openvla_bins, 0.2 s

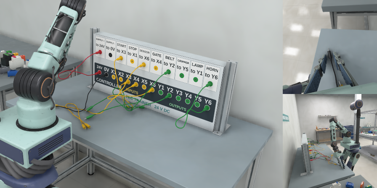R -549 34 1730, -54 71 45, 23 -38 89, 27. Base. Camera 796, 6 -91 -41

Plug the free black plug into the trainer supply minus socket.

127 128 129 128 128 128 50 128 128 128
